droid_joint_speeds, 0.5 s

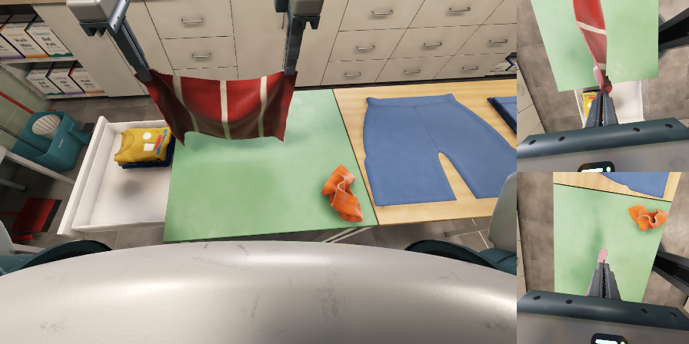R joints 112 26 -99 104 -71 86 -17, 558 -74 1152, 1 0 -100, -100 -7 -1, 3. L joints 100 50 -81 113 -77 102 -21, 536 265 1153, 0 0 -100, -100 -7 1, 3. Torso joints 764. Base. Head 0 63. Camera 119 1 1468, 45 0 -89, 0 -100 0

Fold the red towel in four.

[0.03, 0.01, 0.02, 0.18, 0.02, -0.03, 0.17, 0.97, 0.01, 0.13, 0.03, 0.20, 0.05, 0.00, 0.08, 0.97, 0.000, 0.000, 0.000, 0.000, 0.00, 0.00]
